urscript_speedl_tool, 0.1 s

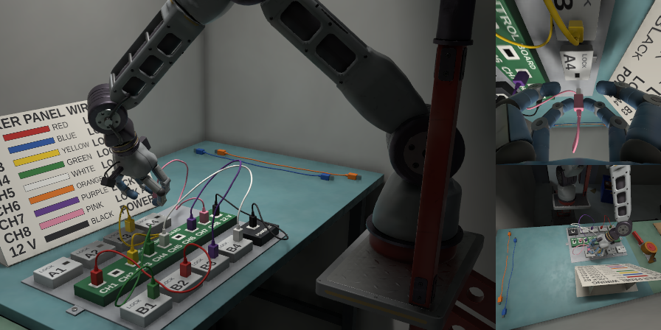R -211 461 1172, 24 88 41, -85 -1 52, 46, tips 18 -30 130, 18 31 129, -18 14 145, -18 -13 145. Base. Camera 533, 0 31 95, 100 -1 0

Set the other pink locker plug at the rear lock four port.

speedl(in_tool([0.009, -0.006, 0.027, 0.02, -0.05, -0.04]), a=5)
rq_move(162)
set_thumb([0.000, 0.000, 0.000])
set_index([0.000, 0.000, 0.000])
set_middle([0.000, 0.000, 0.000])
set_ring([0.000, 0.000, 0.000])
set_base([0.000, 0.000, 0.00])
